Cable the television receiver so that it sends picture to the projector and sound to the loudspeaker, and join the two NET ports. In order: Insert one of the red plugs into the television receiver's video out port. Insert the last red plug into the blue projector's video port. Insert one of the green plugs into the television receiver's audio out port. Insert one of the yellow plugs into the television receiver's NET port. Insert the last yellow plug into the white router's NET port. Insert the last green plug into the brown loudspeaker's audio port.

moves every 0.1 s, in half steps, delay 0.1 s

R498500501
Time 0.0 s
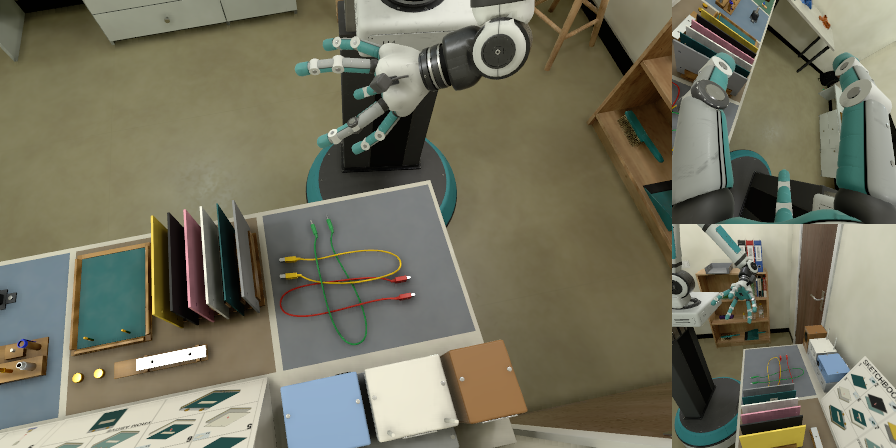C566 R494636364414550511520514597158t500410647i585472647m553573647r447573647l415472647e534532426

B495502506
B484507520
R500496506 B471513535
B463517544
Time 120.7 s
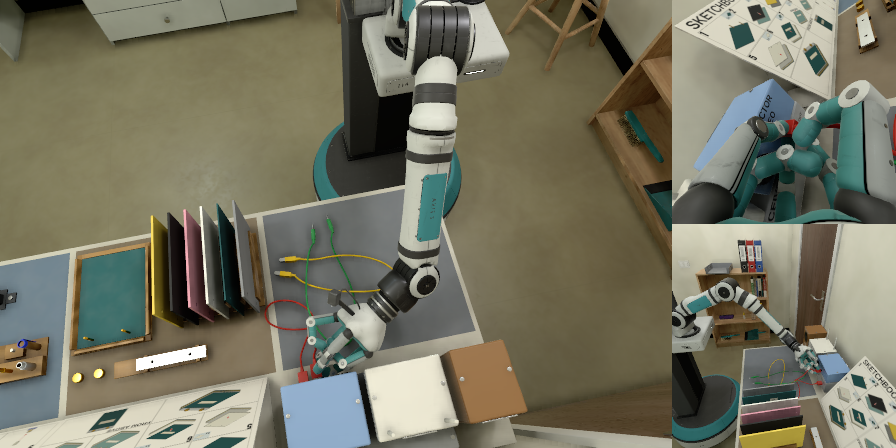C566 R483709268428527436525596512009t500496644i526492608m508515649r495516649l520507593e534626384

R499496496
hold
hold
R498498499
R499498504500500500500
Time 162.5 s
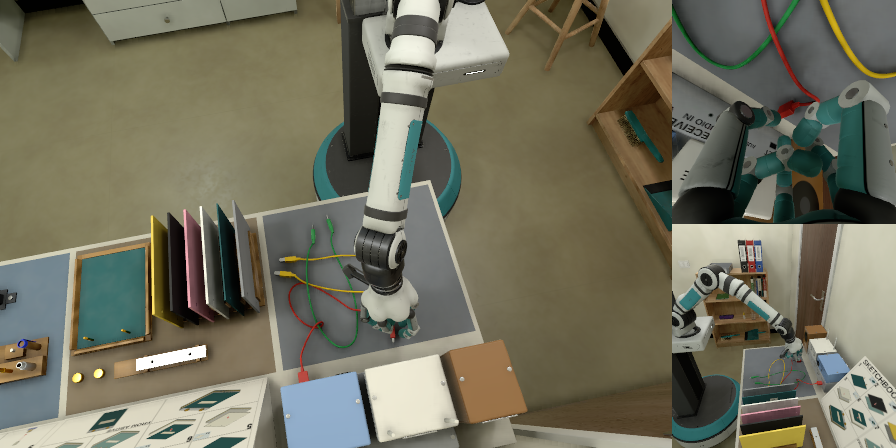C566 R520722288515592464598483497022t500480645i526492608m511515647r489516647l520507593e527610396

Rt500498502
hold
Rt500499500
R501506502497498503500
R501516502494494507500
R502524501
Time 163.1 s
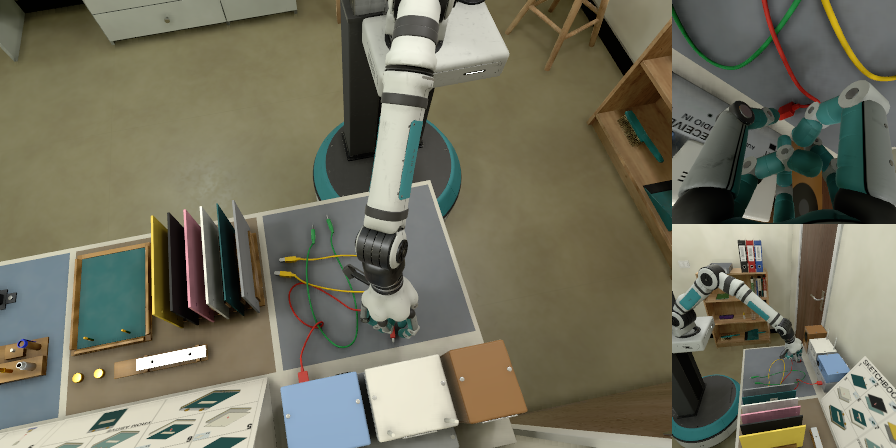C566 R520724288514591462599485500023t500478646i526492608m511515647r490515647l520507593e528610396

R500526500497498503500
R499522502
R501516504
R499508502
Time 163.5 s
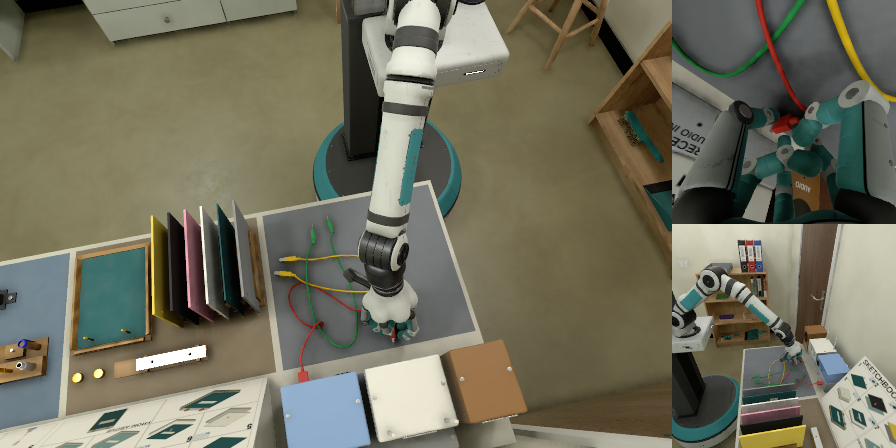C566 R520729288513591461599486501023t500478646i526492608m511515647r490515647l520507593e528612394

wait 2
Rt500501500
hold
Rt500504500m494492498r505492498
Rt500513499
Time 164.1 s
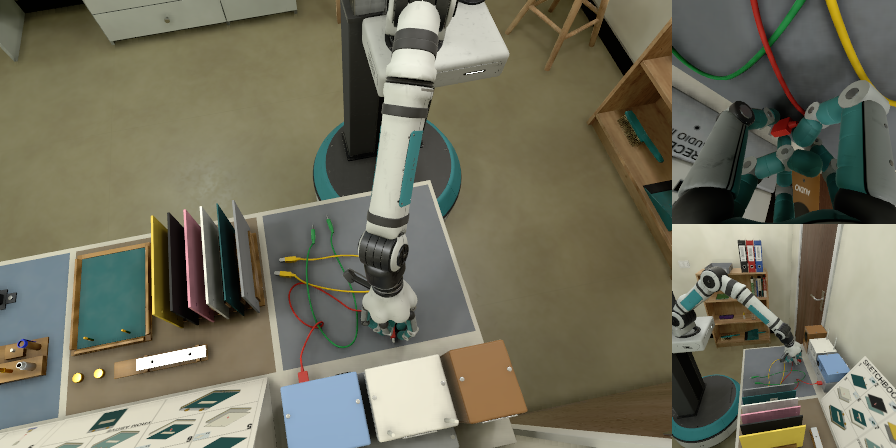C566 R520730288513591461599487501023t500479646i526492608m511515647r490515647l520507593e527612394

Rt500512500m494492497r506491497
Rt500516496m493491495r507491496
Rt500519492m493490494r508490495
Rt500522488r508490494
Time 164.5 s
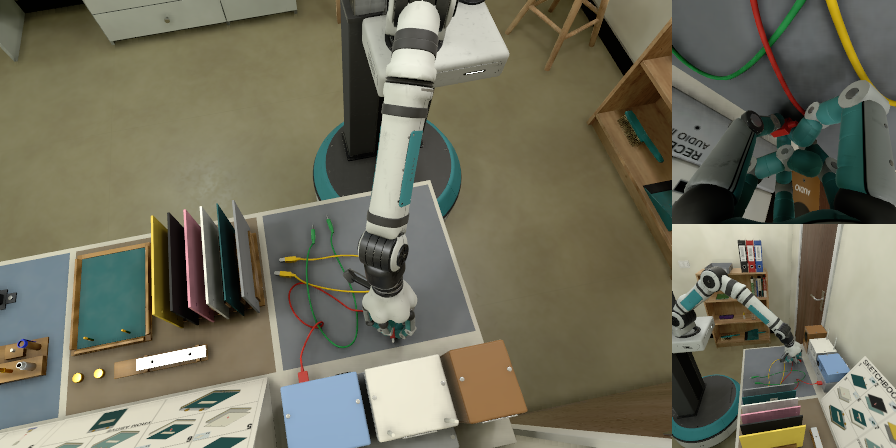C566 R520730288513591461599487501007t500488648i526492608m506509646r493509647l520507593e527612394

Rr507489493
Rm493488493r507488492
Rt500519489m492487492r507487492
hold
